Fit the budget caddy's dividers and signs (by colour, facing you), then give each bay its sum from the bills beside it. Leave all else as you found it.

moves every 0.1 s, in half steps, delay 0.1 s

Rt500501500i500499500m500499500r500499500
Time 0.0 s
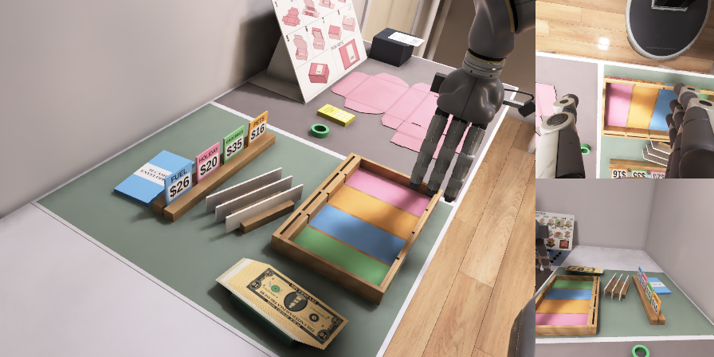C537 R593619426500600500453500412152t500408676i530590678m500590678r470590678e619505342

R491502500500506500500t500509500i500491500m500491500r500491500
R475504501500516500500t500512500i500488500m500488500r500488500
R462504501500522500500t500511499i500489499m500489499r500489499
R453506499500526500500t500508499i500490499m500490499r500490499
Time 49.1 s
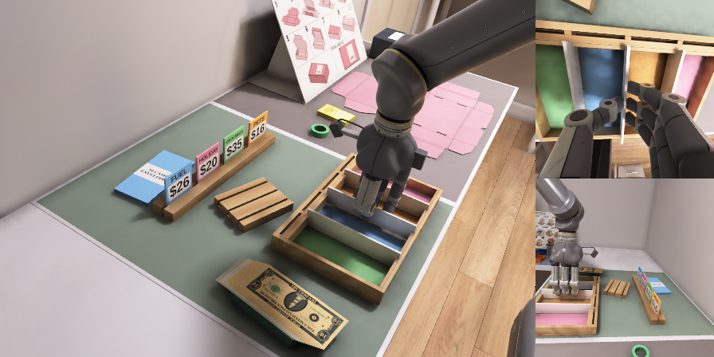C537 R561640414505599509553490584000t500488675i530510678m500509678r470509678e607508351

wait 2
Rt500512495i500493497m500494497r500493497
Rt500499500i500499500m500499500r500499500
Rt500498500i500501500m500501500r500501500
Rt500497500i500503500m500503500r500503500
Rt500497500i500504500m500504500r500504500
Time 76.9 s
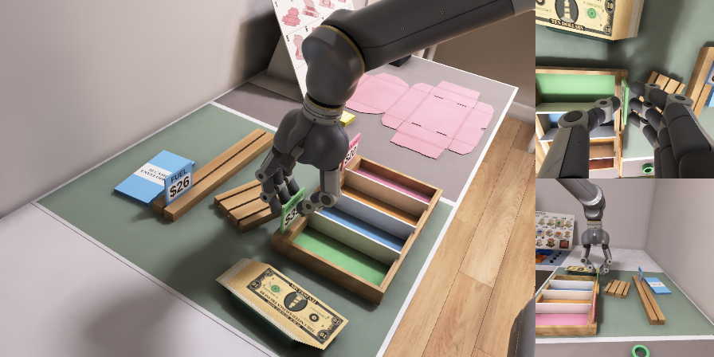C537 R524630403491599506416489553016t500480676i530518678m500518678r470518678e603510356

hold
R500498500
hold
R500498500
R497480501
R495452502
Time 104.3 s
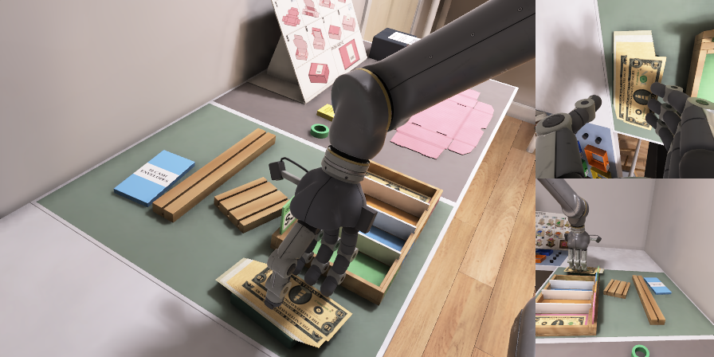C537 R524634361478594473560535572084t500446676i530553678m500553678r470553678e606506344

R510518512504500495500
R510528512504500497500
R507534508
R500532500
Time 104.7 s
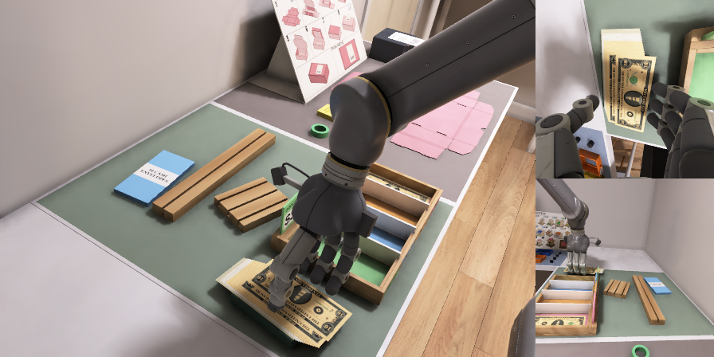C537 R526640364480595476561531573087t500444676i530554678m500554678r470554678e604507347

R494520490
R490506484
R490492488
R494482495
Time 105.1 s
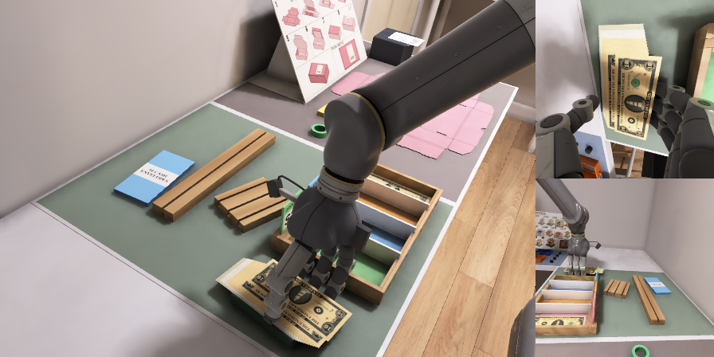C537 R524642361480595476561531573087t500444676i530554678m500554678r470554678e602508348

R495476496
R495472493
R488468488
R486466484
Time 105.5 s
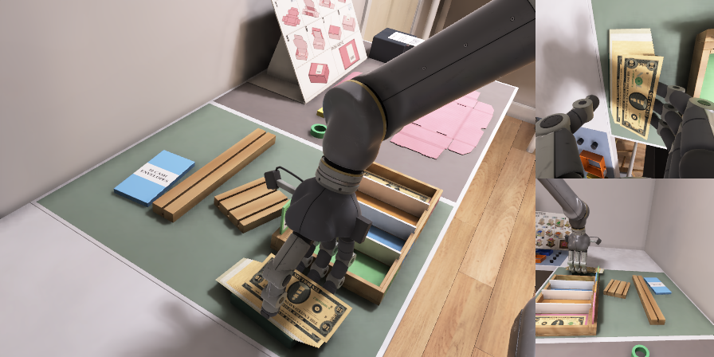C537 R522635359480595476561531573087t500444676i530554678m500554678r470554678e605507344

R490478488
hold
R500500500
hold
Rt500511500i500488500m500488500r500489500
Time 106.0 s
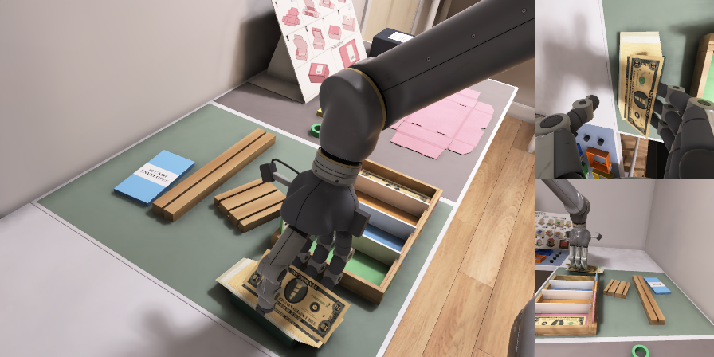C537 R521633358480595476561531573087t500444676i530554678m500554678r470554678e606506343

Rt500519501i500490501m500490501r500489501
Ri500493502m500490501r500493502
Rt500517501i500494502m500491501r500494502
Rt500517500i500493502m500490501r500493502
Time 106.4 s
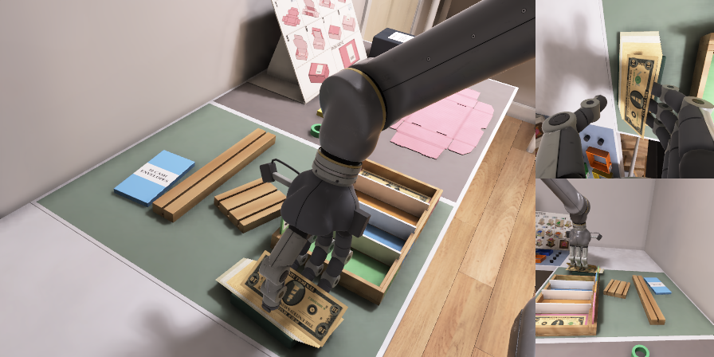C537 R521633358480595476561531573059t500461677i530545680m500543679r470545680e606506343

Rt500517499i500491501m500490500r500491501
Rt500517499i500491501m500490500r500490501
Rt500517498i500490500m500490500r500490500
Rt500516497i500490500m500490500r500489500
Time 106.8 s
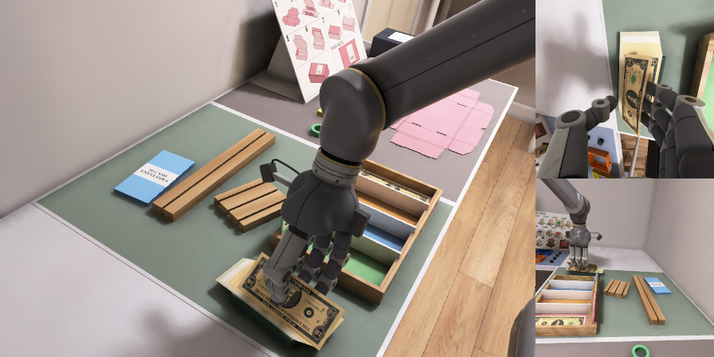C537 R521633358480595476561531573028t500480676i530535681m500531679r470534681e606506343

Ri500489499m500490499r500489499
Ri500489499m500489499r500489499
Rt500504499i500489499m500489498r500489498
Ri500490499m500489498r500489498
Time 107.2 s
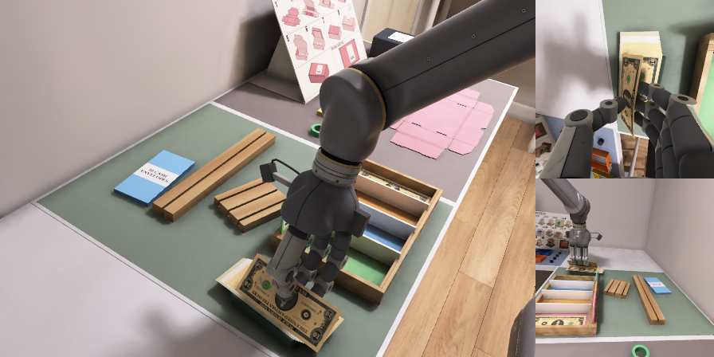C537 R521633358480595476561531573006t500490674i530522680m500519678r470521680e606506343

Ri500489498m500489498r500489498
Ri500491498m500490498
hold
R500490500
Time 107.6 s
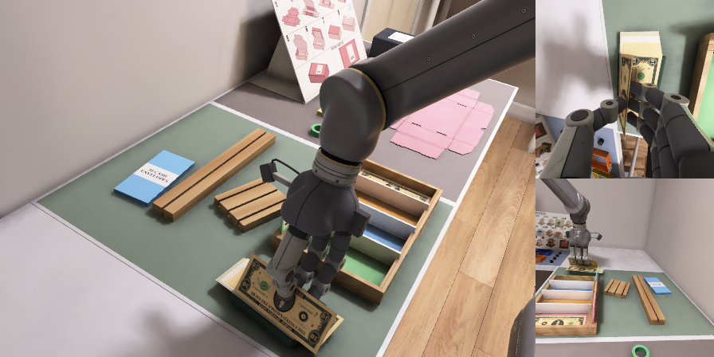C537 R521633358480595476561531573000t500490674i530512678m500512678r470511678e606506343

R502464501
R507440508500498500500
R517424524
R528422543500498500500
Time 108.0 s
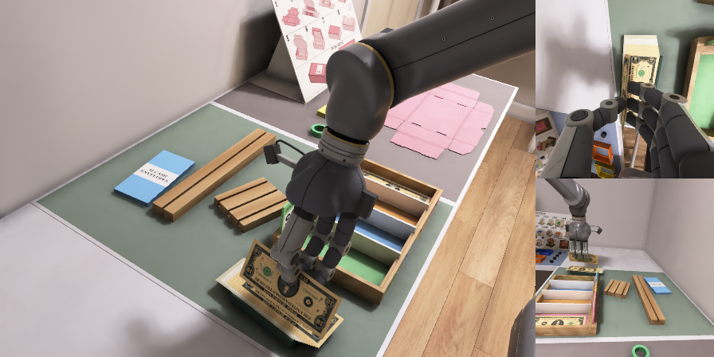C537 R523621360480595476560531574000t500490674i530511678m500512678r470511678e612505337

R541434562498496499500
R549454573
R553470582498496499500
R557480584
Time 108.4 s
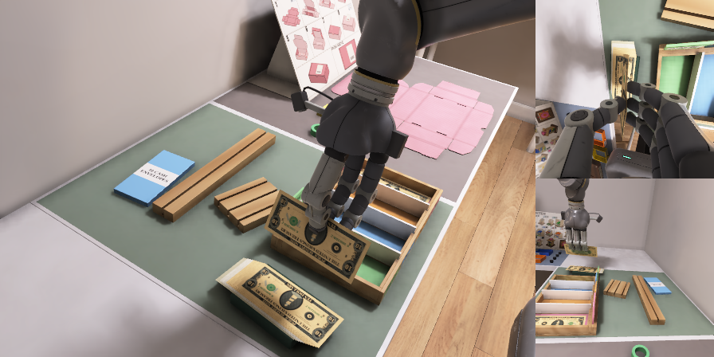C537 R533609376480595475558532575000t500490674i530511678m500512678r470511678e616504334

R561488585501496498500
R558494586
R557496584498498499500
R559494585500498500500
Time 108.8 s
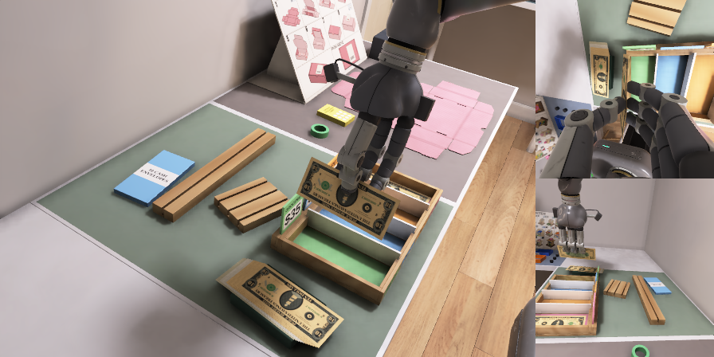C537 R546607394481595474557532576000t500490674i530511678m500512678r470511678e615505339

R559494585501496498500
R559492585
R558494586500498500500
R559498585500498500500
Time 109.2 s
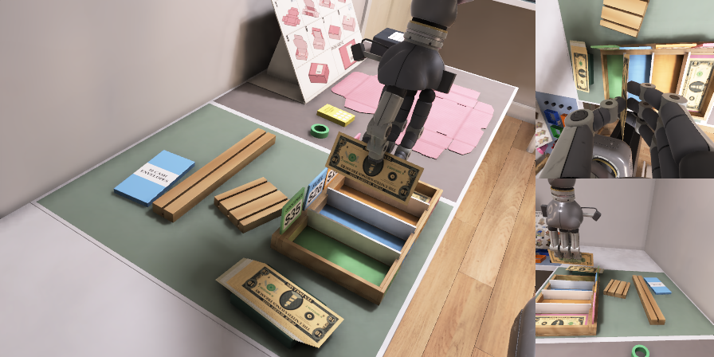C537 R560606414481595474555532577000t500490674i530511678m500512678r470511678e614506349

R557504584500496500500
R555512583e501516561
R553528577500496500500
R549548568
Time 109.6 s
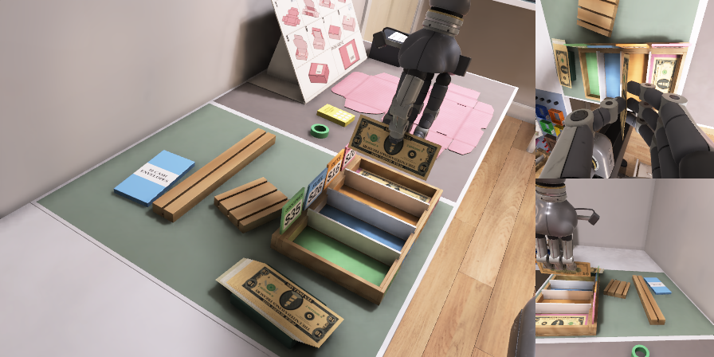C537 R572609432482594473553533578000t500490674i530511678m500512678r470511678e613510362

R533570550501498498500
R519578529503498499500
R506570510502498501500
R499558497
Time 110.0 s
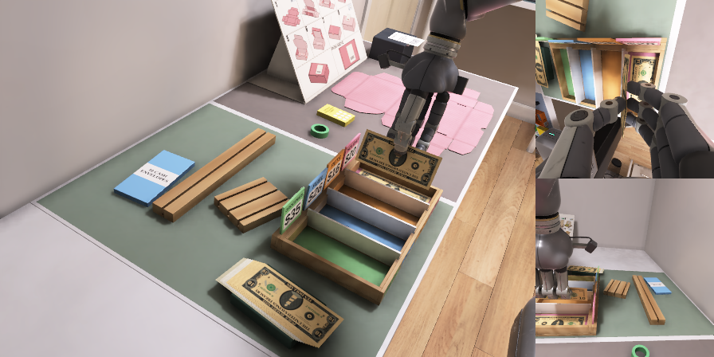C537 R577624440482594472551533579000t500490674i530511678m500512678r470511678e612515373

R495550491
R494540490
R495520496
hold
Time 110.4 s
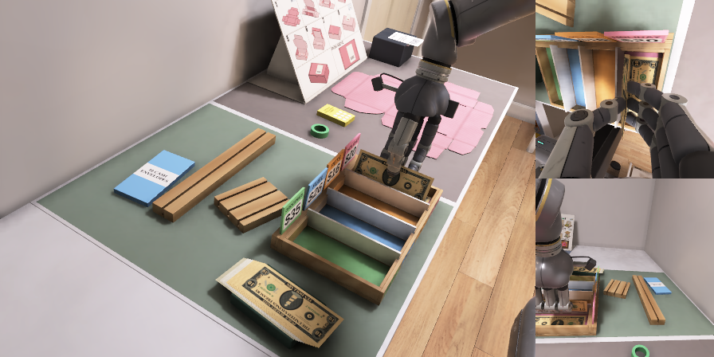C537 R576633438482594472551533579000t500490674i530511678m500512678r470511678e611516376

hold
hold
Rt500490502i500507500m500506500r500507500
Rt500478502i500515500m500516500r500515500
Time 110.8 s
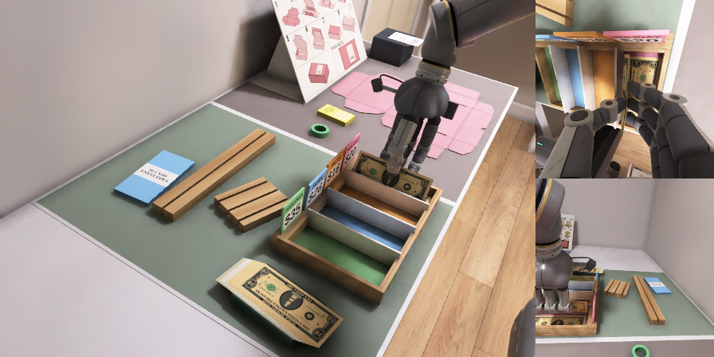C537 R577633438482595473551533579000t500489674i530511678m500512678r470511678e611516376

Rt500467501i500517500m500528500r500517500
Rt500470500i500524500m500526500r500524500
Rt500481499i500521500m500519500r500521500
Rm500509500
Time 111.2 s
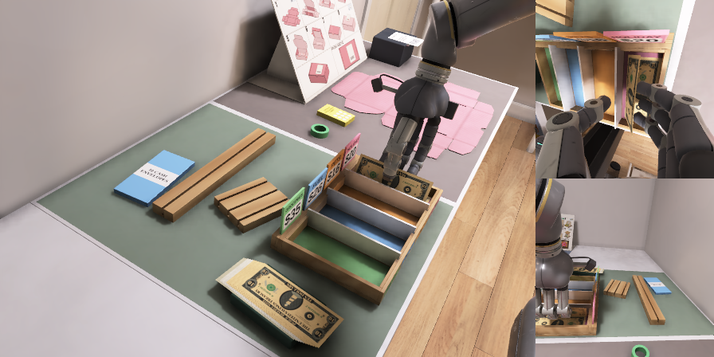C537 R577633438482595473551533579058t500458676i530535678m500539678r470535678e611516376

Rt500497500
hold
R499494497
R496472494
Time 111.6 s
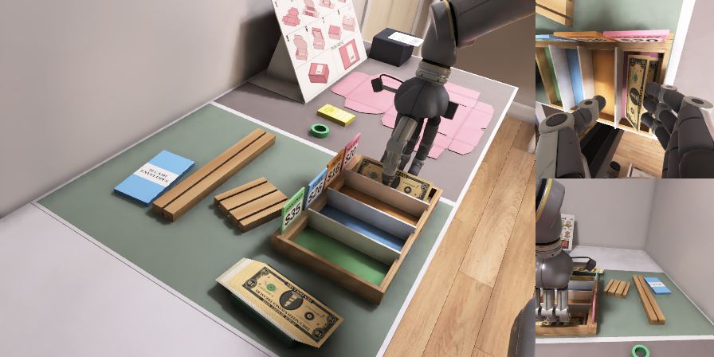C537 R576632438482595473551533579064t500455676i530542678m500543678r470542678e611516375

R489458481
R467468453500502500500
R447486427497504501500
R438496414
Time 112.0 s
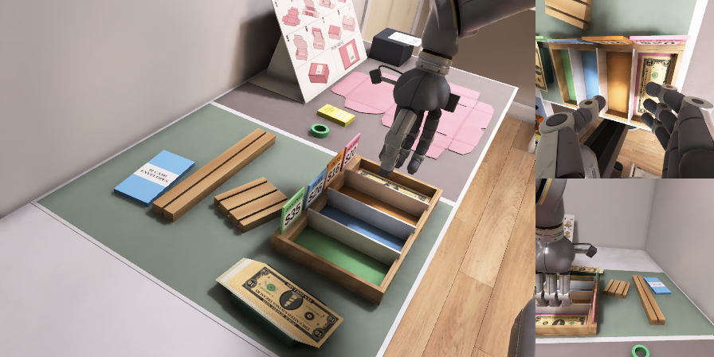C537 R570626428482594472552533578065t500455676i530543678m500543678r470543678e611512366

R438500414497504501500
R439502412
R440504413497504501500
R438504414496504503500
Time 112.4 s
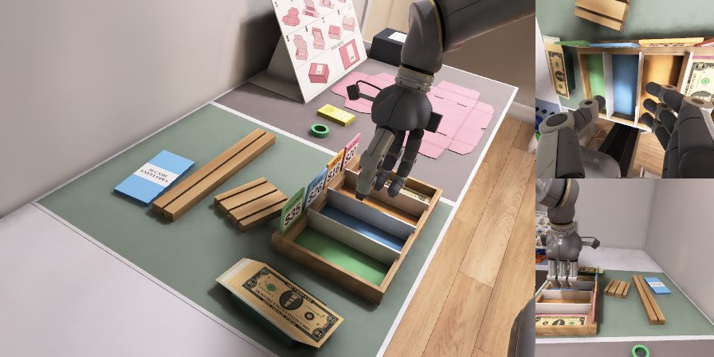C537 R556626409481594472555534577065t500455676i530543678m500543678r470543678e610508355

R439504415
R439502415499502502500
R439502415499504502500
R439504415496504503500
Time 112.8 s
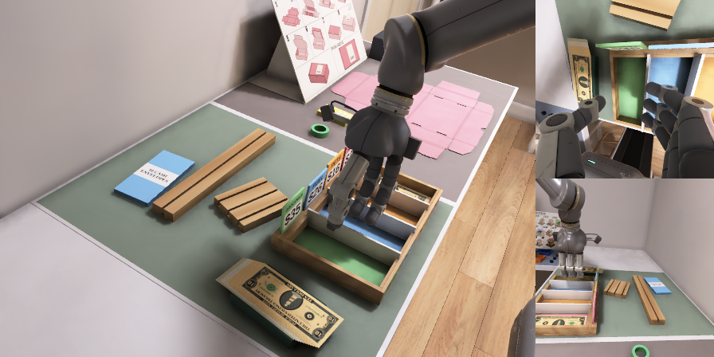C537 R542627389479593471556535575065t500455676i530543678m500543678r470543678e609506347

R439506415496504503500
R438506414499504502500
R438508412499504502500
R441512415496504503500
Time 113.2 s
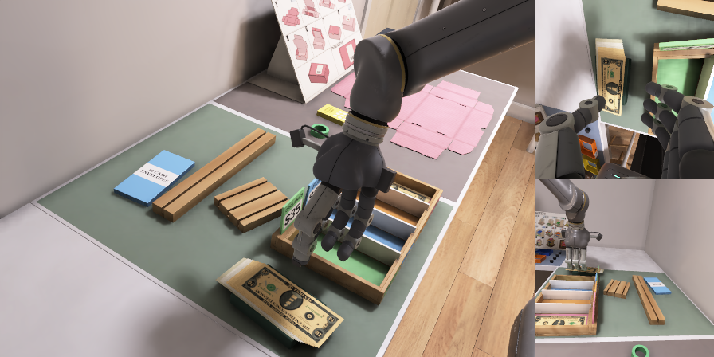C537 R528629370477593471558537573065t500455676i530543678m500543678r470543678e608506343

R446520424496504503500
R458528444
R475530465499502502500
R489518486
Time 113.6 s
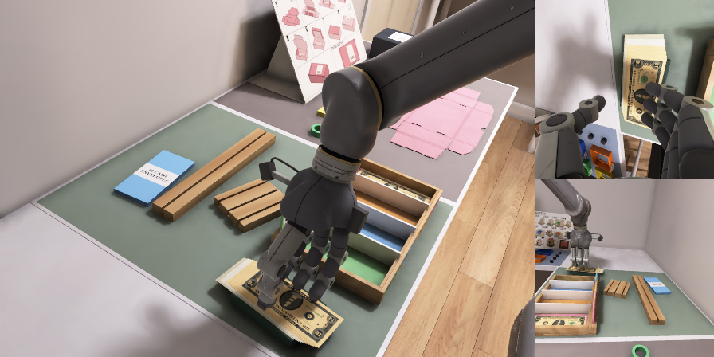C537 R518634357476592470559538571065t500455676i530543678m500543678r470543678e603507344

R499504497
hold
hold
R498506499
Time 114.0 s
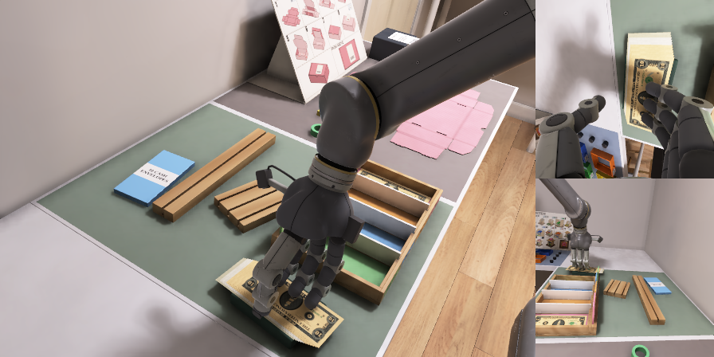C537 R518635356476592470559539571065t500455676i530543678m500543678r470543678e603507345

R499512497
hold
R501504503
R507502508
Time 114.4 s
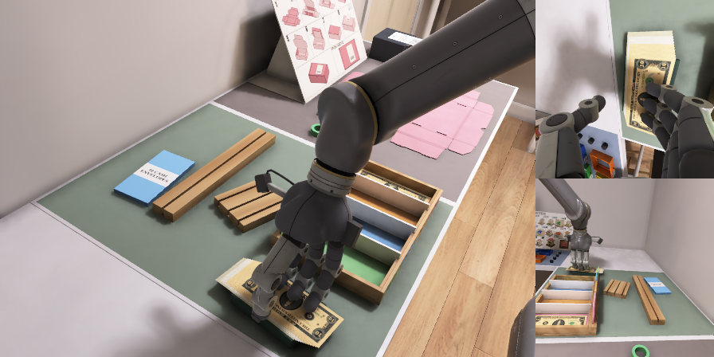C537 R518637356476592470559539571065t500455676i530543678m500543678r470543678e602507345

R511500514
R514498516
R514500516
R508494511
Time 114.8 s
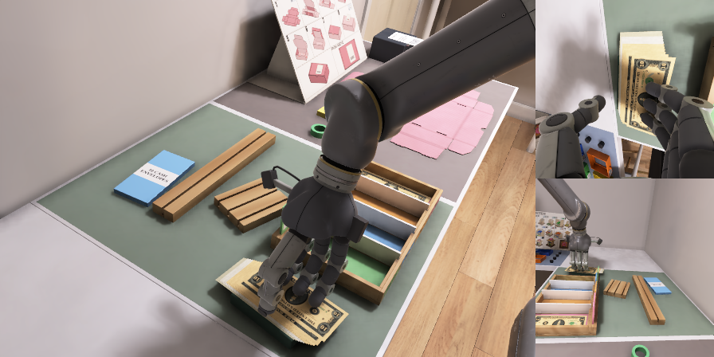C537 R521637359475592470559539571065t500455676i530542678m500543678r470542678e603507345

R502490505
R501492503
hold
hold
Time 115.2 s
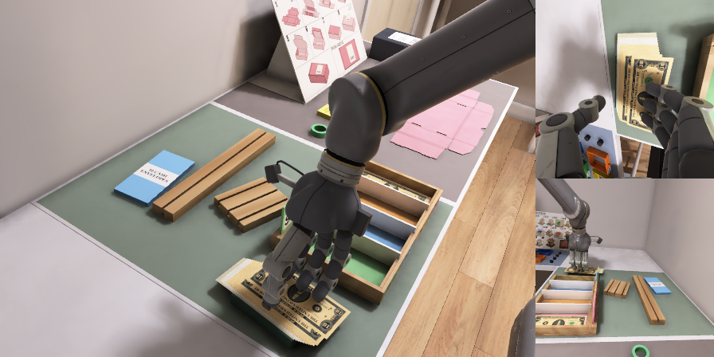C537 R521635360476592470559539571065t500455676i530542678m500543678r470542678e604507345

hold
R505496504503500499500t500492500i500509500m500509500r500509500
R510492512506500496500t500488500i500512500m500512500r500512500
R512496512507500495500t500489500
R512506512507500495500
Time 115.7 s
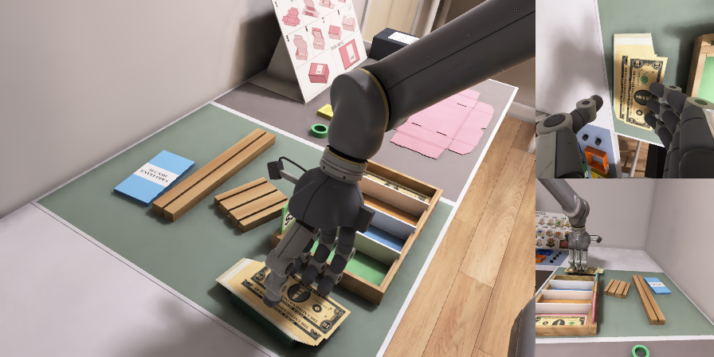C537 R523634362478594473560535572083t500446676i530552678m500552678r470552678e605506343

R512518512505500494500
R510528512504500495500
R505532509e489506523
R500530500
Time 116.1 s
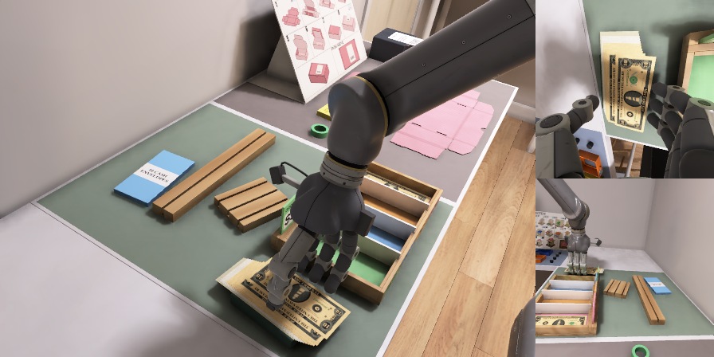C537 R525640364481595476561531573087t500444676i530554678m500554678r470554678e603507346

R494518490
R486508482
R488494488
R495482496
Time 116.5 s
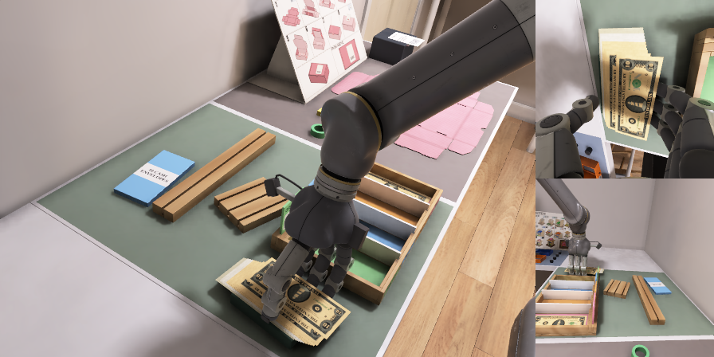C537 R523642362481595476561531573087t500444676i530554678m500554678r470554678e601508348

R496474494
R493472492
R490468488
R489466486
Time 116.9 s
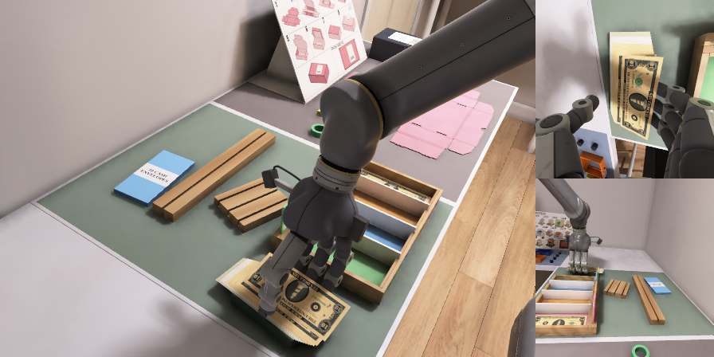C537 R522635360480595477561531573087t500444676i530554678m500554678r470554678e604507344

R494478490
hold
hold
hold
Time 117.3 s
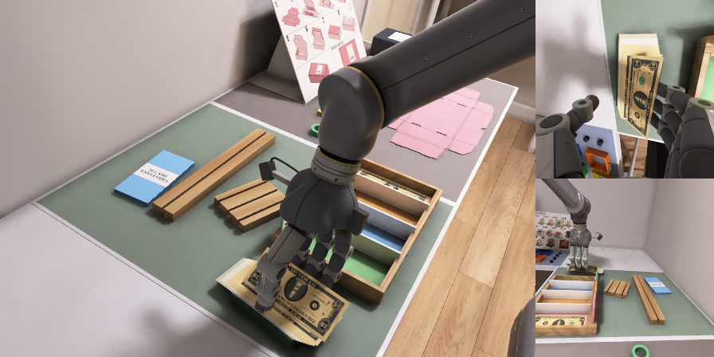C537 R521633359480595476561531573087t500444676i530554678m500554678r470554678e605506342

R498500499t500512500i500488500m500488500r500488500
Rt500519501i500490501m500490501r500490501
R500500500i500494503m500490502r500493503
Rt500516501i500494502m500491501r500494502
Rt500516500i500493502m500490501r500493502
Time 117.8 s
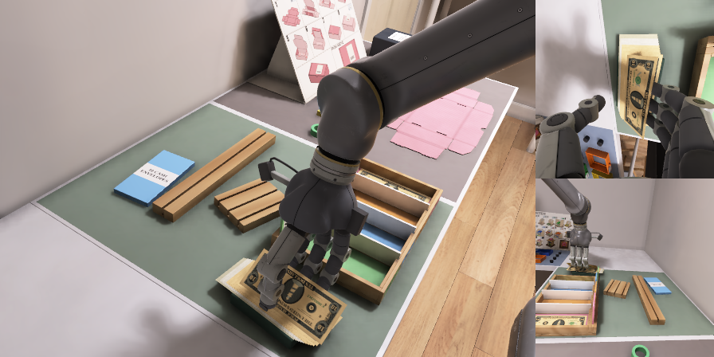C537 R521633359480595476561531573062t500459677i530546680m500544679r470546680e605506343

Rt500516500i500490501m500489500r500490501
Rt500517499i500490501m500489500r500490501
Rt500517498i500490500m500489499r500489500
Rt500517497i500489499m500489499r500489499
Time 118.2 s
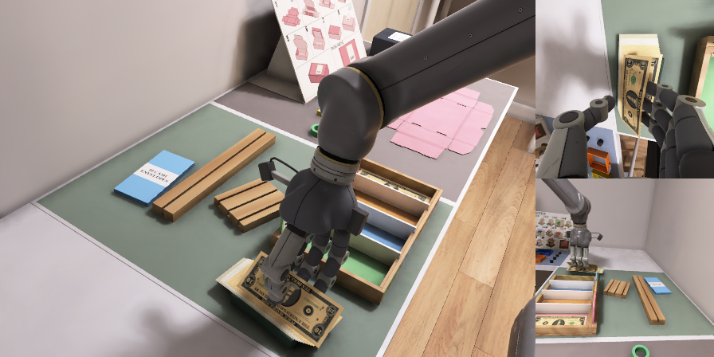C537 R521633359480595476561531573032t500477677i530536681m500532679r470535681e605506343

Ri500489499m500489499r500488499
Ri500489499m500490499r500489499
Rt500504499i500490499m500490499r500489499
Ri500490499m500489498r500489498
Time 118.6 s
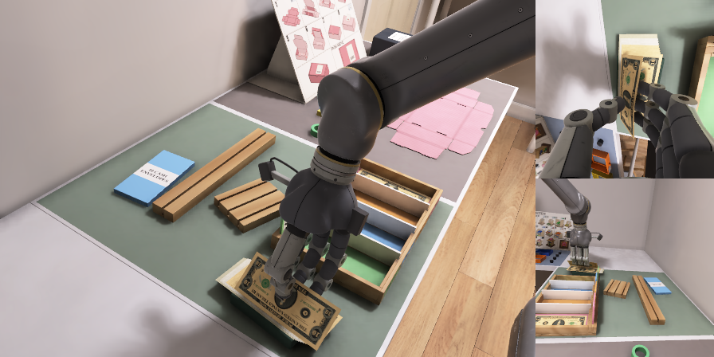C537 R521633359480595476561531573007t500490674i530523680m500520678r470522680e605506343

Ri500490498m500489498r500490498
Ri500492499m500491498
R500496500
R502474501
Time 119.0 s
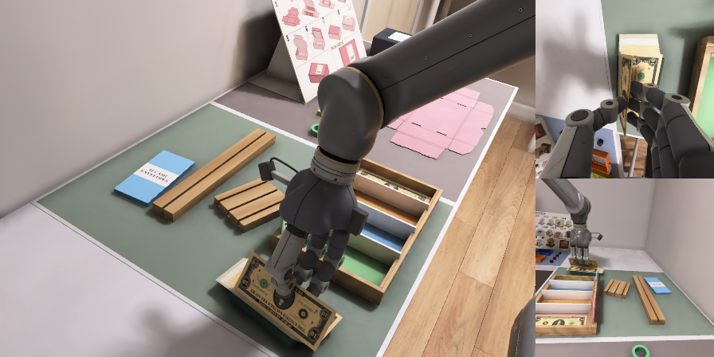C537 R521633359480595476561531573000t500490674i530513679m500513678r470512678e605506342

R503446504
R514426518500498500500
R525418535498496499500
R537428556498496499500
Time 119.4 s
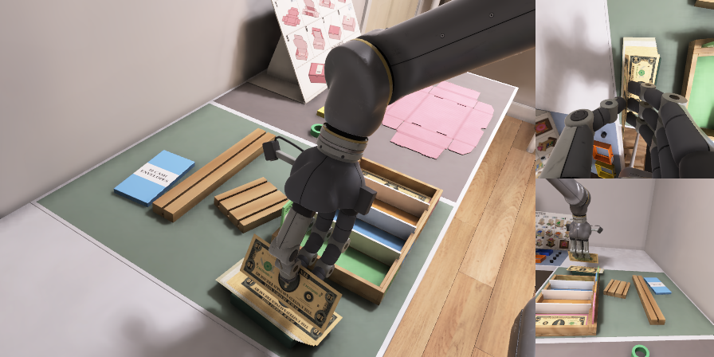C537 R523620361480595476560531574000t500490674i530511679m500512678r470511678e612505336

R548444570500496500500
R556462581498494499500
R561476585
R562488588498496499500
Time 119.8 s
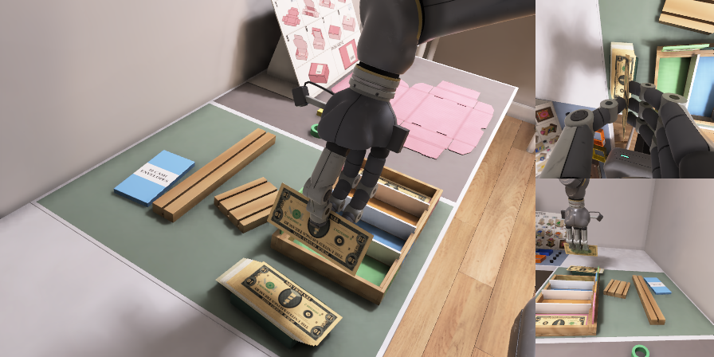C537 R534608377481595475557531576000t500490674i530511679m500512678r470511678e616504335

R562492586
R562492586500496500500
R562492586
R562498586501498498500
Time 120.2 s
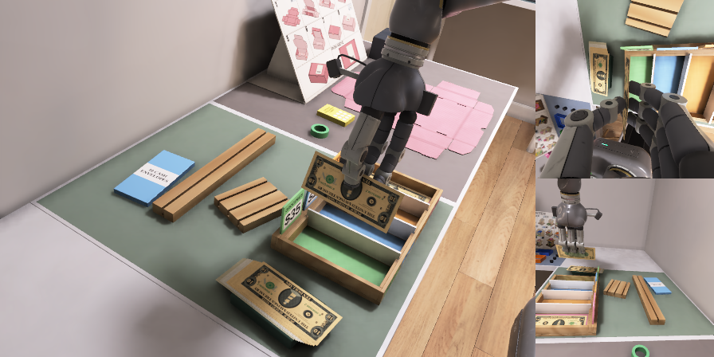C537 R548606396481595474555532577000t500490675i530511679m500512678r470511678e615505341

R561506585501496498500
R558522582500494500500
R553538577500496500500
R543560561501496498500
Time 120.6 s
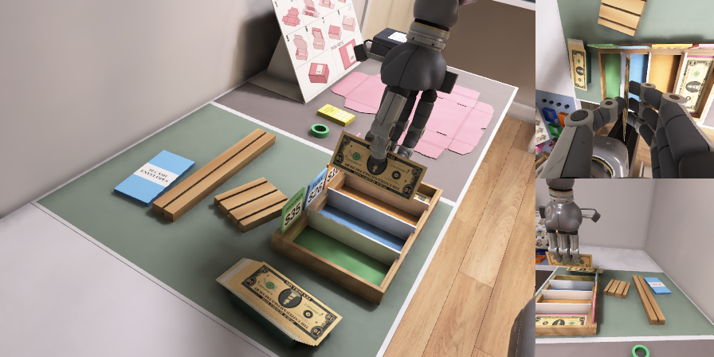C537 R561609415482594473553533578000t500490675i530511679m500512678r470511678e612507352

R529578541
R512576517500498500500
R501564503
R496554494e497508519
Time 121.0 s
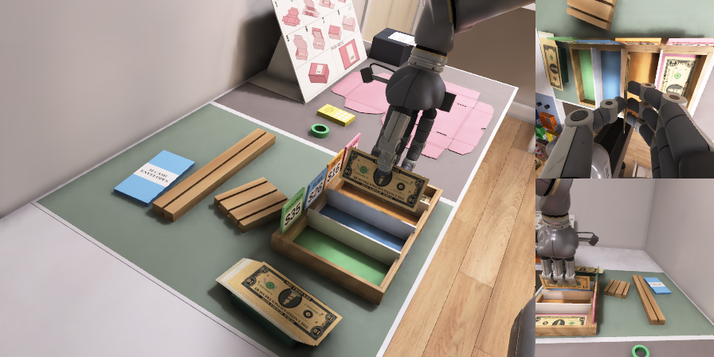C537 R566625423483594472551533579000t500490675i530511679m500512678r470511678e608511363

R494546490e500506513
R496528494
hold
hold
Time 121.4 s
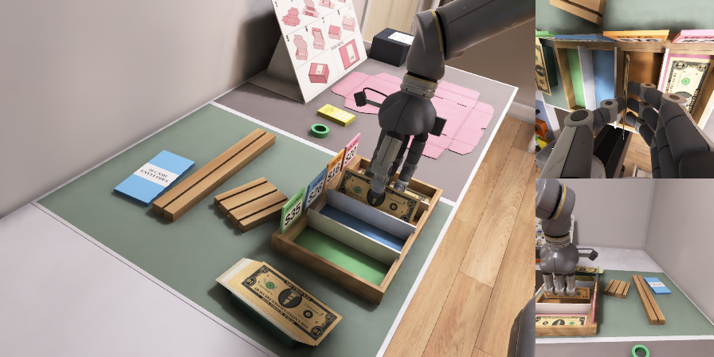C537 R566633421483594472551533579000t500490675i530511679m500512678r470511678e608512365

hold
hold
Rt500497501i500501499m500500501r500501500
Rt500486501i500509499m500509500r500509500
Rt500474501i500517500m500520500r500517500
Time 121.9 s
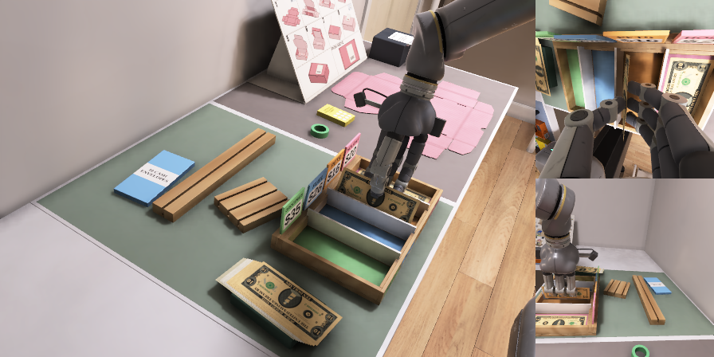C537 R566633421483595472551533579003t500487675i530512678m500513678r470512678e608512365

Rt500471500i500522500r500522500
Rt500475500i500520500m500524500r500525500
Ri500518500
hold
